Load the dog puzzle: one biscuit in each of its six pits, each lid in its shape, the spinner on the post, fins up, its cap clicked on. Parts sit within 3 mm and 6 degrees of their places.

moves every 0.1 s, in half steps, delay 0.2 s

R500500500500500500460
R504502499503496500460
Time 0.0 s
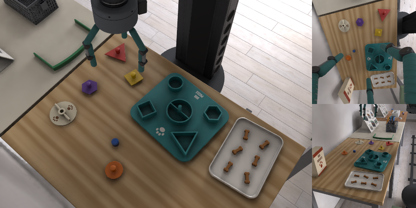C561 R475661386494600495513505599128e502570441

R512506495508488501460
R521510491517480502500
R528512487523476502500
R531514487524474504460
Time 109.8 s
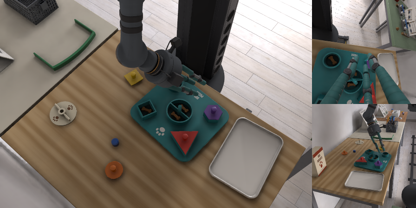C561 R531713393565575510575434511035e489607418

R487500506500536500500
R487500506499538498500
R485500507499538498500
R484500508500536500500
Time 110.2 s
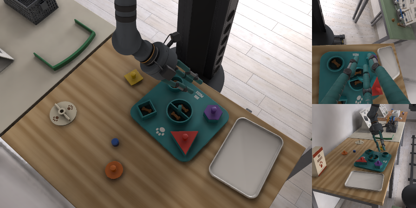C561 R528712395566575496575434496035e485604424

R485500510500536500500e496490545
R485502510500536500500
R485500510500536500500
R484500508500536500500
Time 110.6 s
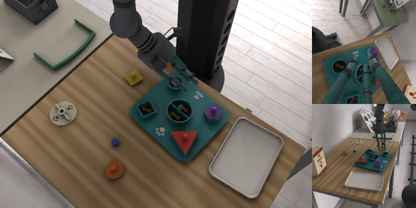C561 R525713397562575477571434475035e484601432

R484502508499536498500
R482502510499536498500
R483500511500536500500
R482500510500536500500
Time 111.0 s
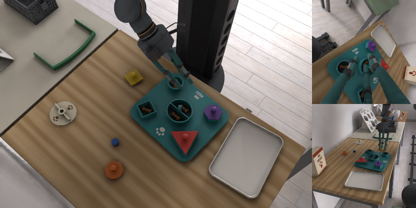C561 R522713399553575461561434457035e485600441

R482502510500536500500
R482502510500536500500
R480502511500536500500
R480502511499536498500
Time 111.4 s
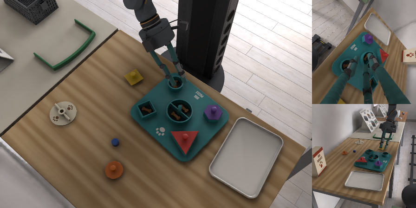C561 R518713401541575448547434442035e489599447

R482502510500538500500
R480502511500538500500e541500531
R480502511498536501500
R482502512498536501500
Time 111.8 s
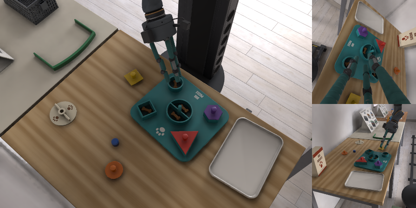C561 R514713404526574438529433431035e495600452

R482502510500536500500
R482502510500536500500
R482502512500538500500e545502504
R480502514500538500500e546502499
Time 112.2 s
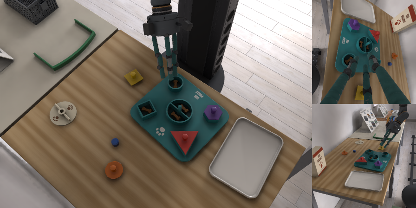C561 R510714406508574433509433427035e504600458

R480502511500536500500e544502500
R482504512501536502500
R482504512500538503500
R483502511498538501500
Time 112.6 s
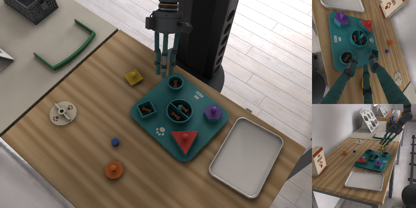C561 R505714409490574434488433427035e513600458

R482502512500536500500
R482502512500536500500
R482504512500536500500
R482504512498538501500
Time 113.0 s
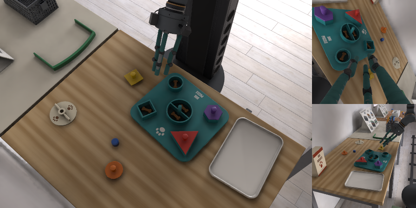C561 R501715411472574439469433433035e521601460

R482504512500538503500
R485504513501534502500
R491502508500522500500
hold
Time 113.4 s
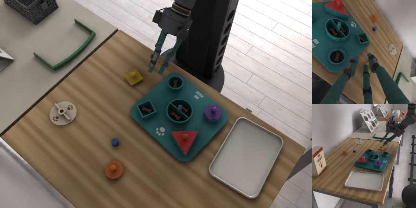C561 R497716414456574449452433444035e527603458

hold
R491500505500514500500
R483502511500530500500e514504470
R482506512500536500500e518506459
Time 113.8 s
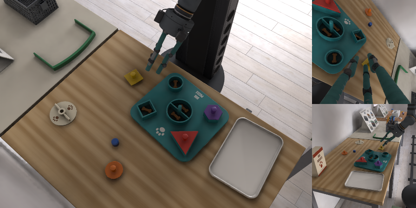C561 R496716415452574453446433449035e528603457

R483506511500534500500
R483504514498516501500
R482504515500494503500
R478506518501478502500
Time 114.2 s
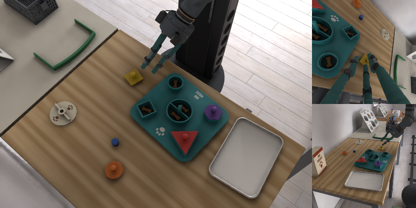C561 R493717418442574466435433464035e531604451

R480508514500468500500
R480508514500464500500
R483508514500464500500
R483508514499462498500
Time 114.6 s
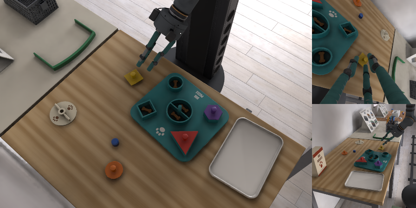C561 R488718421446573459441432456035e527605454

R482510512499462498500
R482510512500464500500
R483510514502464499500
R483510514502464499500
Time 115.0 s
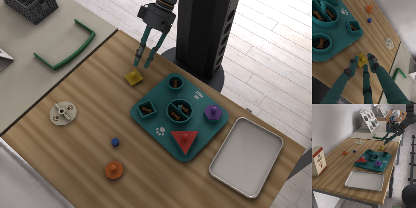C561 R484720424459573445456432442035e517608457

R482510512499466498500
R485508510499472498500
R489504506500480500500
R495502504500490500500
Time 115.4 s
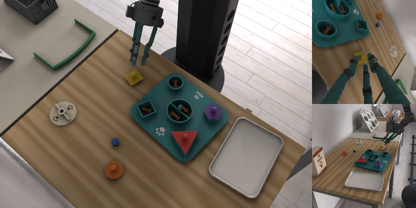C561 R481722427475573437473432432035e499611457

hold
hold
hold
R494516484
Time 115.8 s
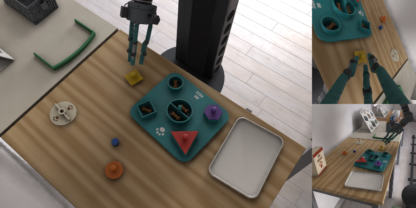C561 R479723428481573434479432430035e490613458

R493530469
R493532470
R494524477
R495520481
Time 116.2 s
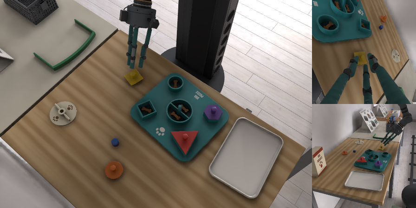C561 R479726425481573434479432430035e490616456

R496520483500500500465
R497516490
R497508497
hold
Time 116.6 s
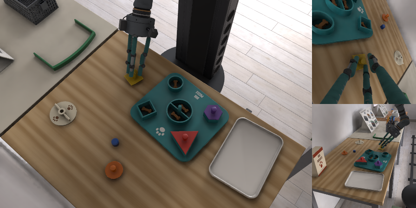C561 R477731420481573434479432430035e489620454

hold
hold
hold
hold
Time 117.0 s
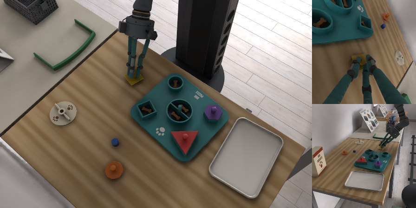C561 R477732420481573434479432430022e489621453

hold
hold
hold
hold
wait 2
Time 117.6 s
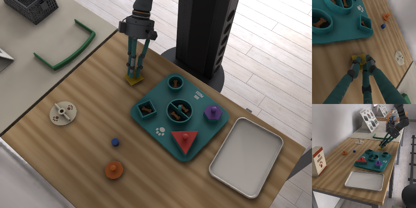C561 R477732420481573434479432430021e489621453

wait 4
R502476496500498500500
R502456493500494500500
R503464495501484502500
R503484495500470500500
R503494495499464498500
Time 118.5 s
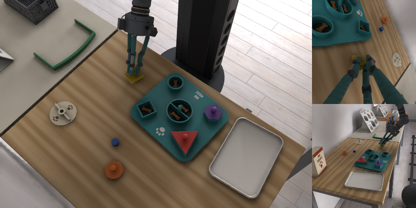C561 R478726419483573434482432429021e488616454

R503496495499462498500
R503494495500462500500
R505492496500464500500
R503494495499464498500
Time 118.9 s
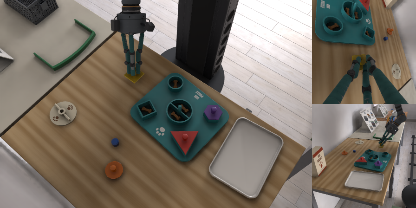C561 R478725418501573432501432427021e475613456

R505496493499462498500
R505494493500462500500
R503494495500464500500
R503494495500464500500
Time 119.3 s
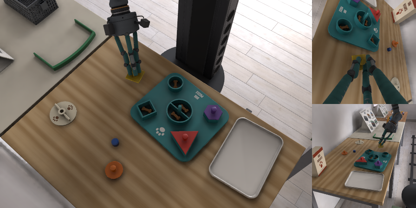C561 R479723417520573434521432430021e463611459

R506496495500464500500
R506496495500464500500
R505494493500464500500
R505494493500462500500
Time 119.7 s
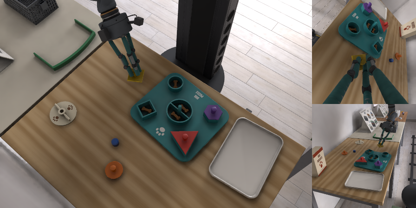C561 R480722415536573442539431439021e455610459

R506496492501462502500
R506496492501464502500
R506496492500464500500
R506496492500464500500
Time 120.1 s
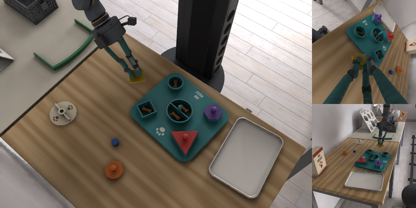C561 R481721414551573455555432452021e451609455

R505498493500464500500
R505498491500464500500
R505496491500470500500
R505496491501496502500
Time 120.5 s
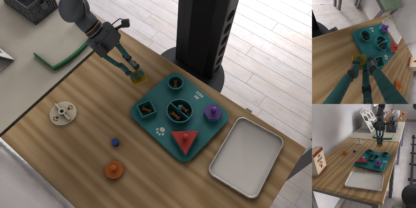C561 R482720412561573470566432468021e450610449

R504498492500524500500
R501496492500536500500e506486523
R501496492500538500500
R502498490500536500500
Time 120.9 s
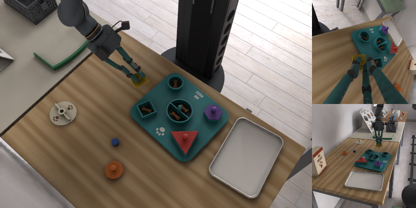C561 R483720410560573469565432466021e451610446

R501498489499536498500
R500498490499536498500
R501498492500536500500
R501498492500536500500
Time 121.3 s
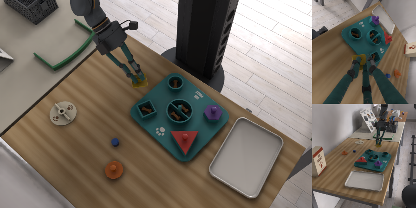C561 R483719408550573453553432450021e453608450

R501498489500538500500e535498510
R501498489500538500500
R501498492500536500500
R500500490500536500500
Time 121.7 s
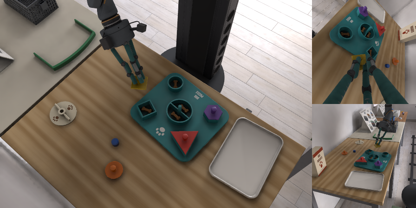C561 R484719405535573442537432437021e459606452

R498500488500538500500
R500500490500538500500
R500498490498536501500
R501498489498536501500
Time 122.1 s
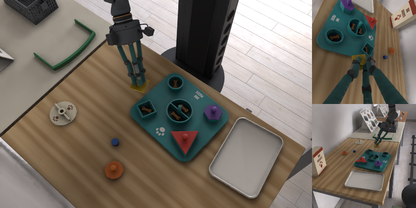C561 R484719403518573434518432429021e469606451

R501500489500538500500
R501500489500538500500
R501498489501538502500
R501498489501538502500
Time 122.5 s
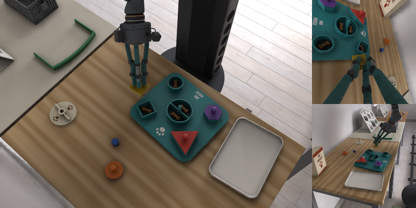C561 R484719401499573432498432427021e482606447

R501498489500538500500
R501500489498538501500
R501500489500538500500
R502498490500536500500
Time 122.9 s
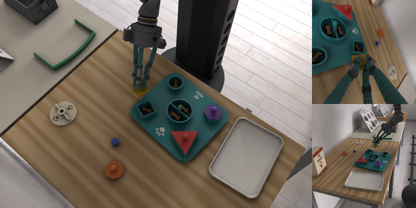C561 R484718399481573435478432430021e497605445

R502498490500536500500
R502500490500538503500
R502500490500538503500
R502500490500538500500
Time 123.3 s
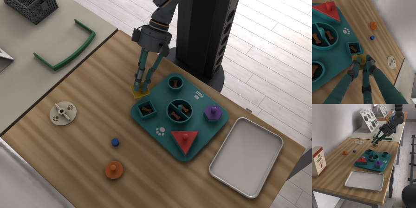C561 R484718397464573442460432439021e509605442

R502500490500538500500
R502500490500536500500
R502500490500536500500
R501500492500538500500
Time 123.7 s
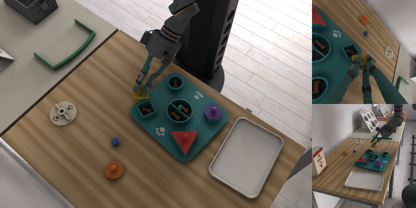C561 R485718395449573455445432452021e519605436

R502500493500538500500
R502500493500536500500
R503500495498534501500
R503500497498522501500
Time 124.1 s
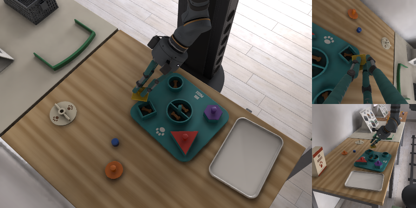C561 R485718394439574471433433469021e525606428

hold
R498498501500500500500
hold
hold
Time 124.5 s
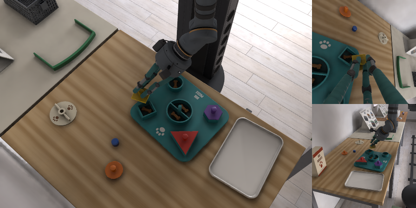C561 R486718393435573479430432478021e527607423

hold
hold
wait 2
R502500496500508500500
R504500492500514500500
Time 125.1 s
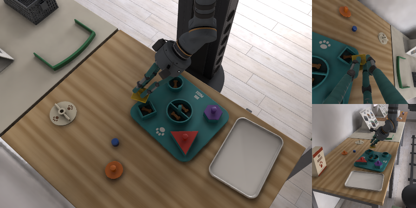C561 R485718393436573479430432478021e527607423

R504500486500498500500
R503500485500476500500
R503500487500464500500
R505500488500462500500
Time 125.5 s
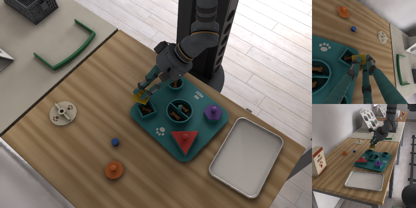C561 R486718391435573481429432480021e528607421

R507500486500464500500
R506500485500464500500
R506502485499464498500
R505502488499462498500
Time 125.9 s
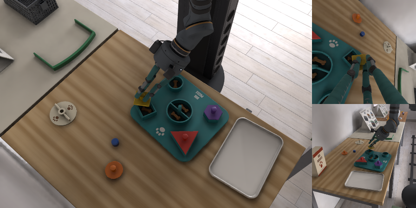C561 R487718388443573462439432460021e524607429

R505500488502462499500
R505500488502464499500
R505502488499464498500
R507502489499466498500
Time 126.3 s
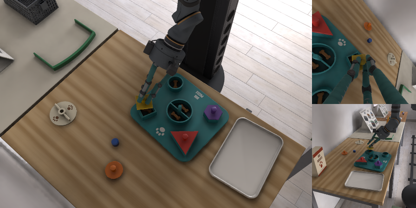C561 R488718385454573449451432446021e519606433

R504502492502472499500
R502500493502480499500
hold
R500500500
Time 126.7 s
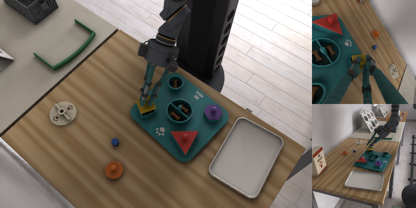C561 R489719383468573440465432436021e511606437

hold
hold
hold
hold
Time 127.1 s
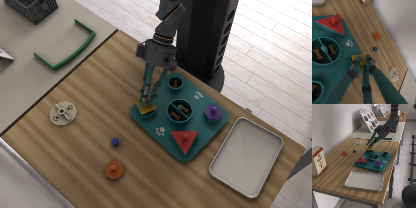C561 R489719383471573439467432434021e510606437

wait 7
R500512500498498501500
R501522502
R501522502
R500518500
R500516500
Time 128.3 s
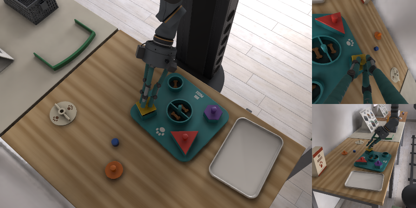C561 R490721383471573438468432434021e510609436

R500514500
R500508500
R500502500500500500514
hold
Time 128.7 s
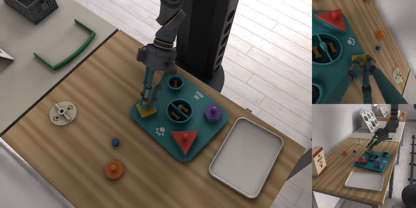C561 R490725383471573438468431435021e510612435

hold
hold
hold
hold
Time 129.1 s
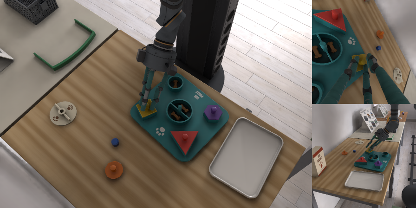C561 R490725383471573438468431435035e510613435

R502476506
R503452510500498500500
R503454503500486500500
R499474496500474500500
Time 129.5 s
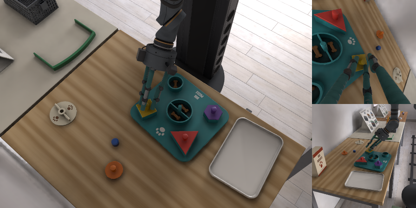C561 R490723383471573438468432434035e510611436

R496490493502466499500
R498496494502464499500
R499496493500462500500
R501496492499462498500
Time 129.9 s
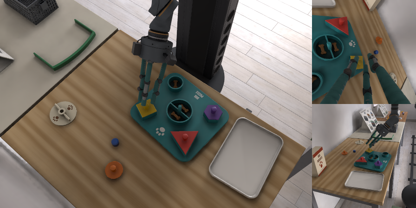C561 R490716383481573434479432430035e503604440

R498498491499462498500
R498498491499462498500
R499500493502462499500
R499500493502462499500
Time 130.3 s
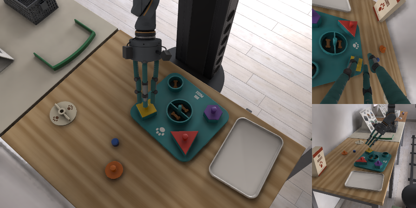C561 R490715381499573431499431427035e491603442

R498498491500462500500
R496498493499462498500
R496498493499462498500
R498500491500464500500
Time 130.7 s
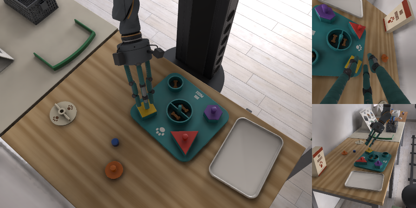C561 R490715380518573434520432430035e480604441

R498500491500464500500
R498498491500462500500
R498498491500462500500
R498500491500464500500
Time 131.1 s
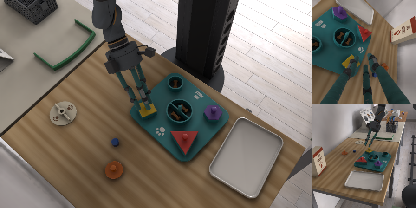C561 R489715378535573441538432438035e470605438

R497502490500464500500
R495500488500462500500
R495500488501462502500
R494502489501468502500
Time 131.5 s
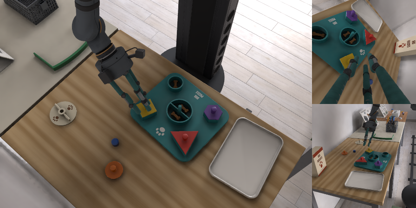C561 R488714376550573453554431451035e464608433

R495502491
R495502491500502500500
R495498488500520500500
R494498487500532500500
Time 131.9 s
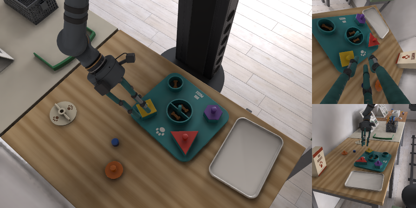C561 R487715374559573466563432463035e462613428

R493500488500536500500
R494502489500538500500e514488520
R493502488500538500500
R492500491500536500500
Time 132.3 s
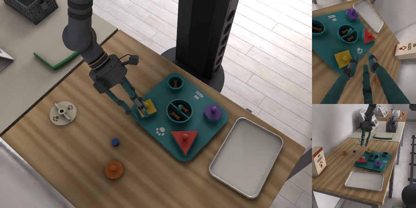C561 R486715371551573455554432451035e463610430

R493500488500536500500
R491502486500536500500
R493502488500536500500
R493500488500536500500
